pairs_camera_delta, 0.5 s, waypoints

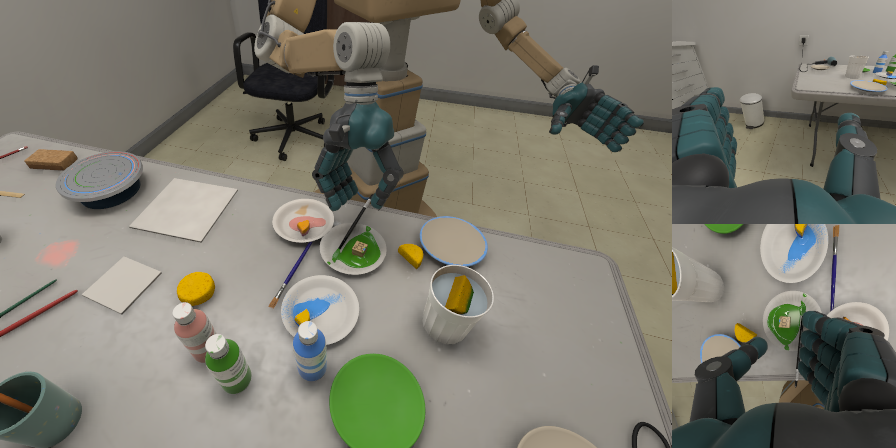R 49 -61 673, 2 89 46, -89 -19 41, 49, tips 0 -39 180, 43 36 184, 14 36 184, -14 36 184, -43 36 184. L 728 -268 942, -13 78 -62, -99 -11 8, 156, tips 0 97 180, 43 -93 183, 14 -93 183, -14 -93 183, -43 -93 183. Camera 589, 1 -69 -72

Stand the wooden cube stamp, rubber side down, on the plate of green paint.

R: position x=-1 y=-3 z=-1 rotation rx=-0.4 ry=+0.2 rz=-0.3 thumb thumb_x=+0 thumb_y=+0 thumb_z=+0 index index_x=+0 index_y=+0 index_z=+0 middle middle_x=+0 middle_y=+0 middle_z=+0 ring ring_x=+0 ring_y=+0 ring_z=+0 little little_x=+0 little_y=+0 little_z=+0 | L: position x=+0 y=+1 z=+0
